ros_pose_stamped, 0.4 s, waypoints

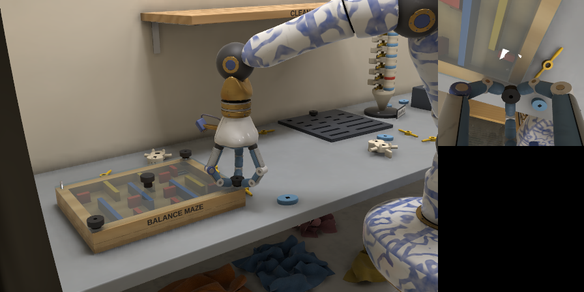R 288 416 49, 0 1 -100, -15 -99 -1, 24, tips 0 -20 132, 17 9 131, -18 9 132. Base. Camera -462 912 433, 81 -49 -32, -53 -85 -3
pose: {position: {x: 0.2877, y: 0.4161, z: 0.0493}, orientation: {x: -0.997, y: 0.075, z: 0.002, w: 0.003}}
gripper: {position: 0.0243}
thumb: {thumb_x: 0.0000, thumb_y: -0.0204, thumb_z: 0.1317}
index: {index_x: 0.0174, index_y: 0.0094, index_z: 0.1312}
middle: {middle_x: -0.0180, middle_y: 0.0091, middle_z: 0.1317}
base: {forward: 0.0000, left: 0.0000, turn_left: 0.000}

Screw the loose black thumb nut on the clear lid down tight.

pose: {position: {x: 0.2879, y: 0.4164, z: 0.0498}, orientation: {x: -0.977, y: -0.212, z: -0.001, w: 0.001}}
gripper: {position: 0.0274}
thumb: {thumb_x: 0.0000, thumb_y: -0.0226, thumb_z: 0.1317}
index: {index_x: 0.0195, index_y: 0.0101, index_z: 0.1314}
middle: {middle_x: -0.0192, middle_y: 0.0093, middle_z: 0.1317}
base: {forward: 0.0000, left: -0.0004, turn_left: 0.000}
